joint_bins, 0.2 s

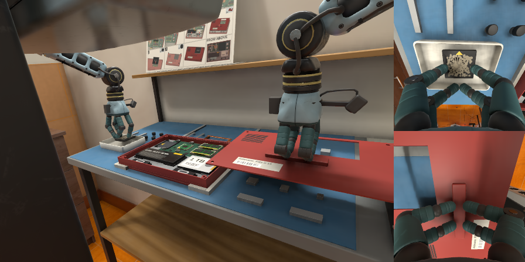R joints 86 56 -125 134 -121 65 86, 287 -180 877, 0 0 -100, -100 0 0, 9, tips 19 -13 108, 19 13 109, -19 13 109, -19 -13 109. L joints 52 86 -87 100 -98 62 -73, 336 459 847, -11 -1 -99, 2 -100 0, 38, tips 18 26 130, 19 -27 131, -19 -8 126, -19 8 126. Torso joints 780. Base. Camera -114 -250 1073, 76 57 -30, 57 -81 -11

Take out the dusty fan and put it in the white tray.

128 128 128 128 128 128 128 0 128 128 128 128 128 128 128 128 128 128 128 128 125 124 127 123 127 124 128 52 128 128 128 128 128 128 128 128 128 128 128 128 128 128 128 128
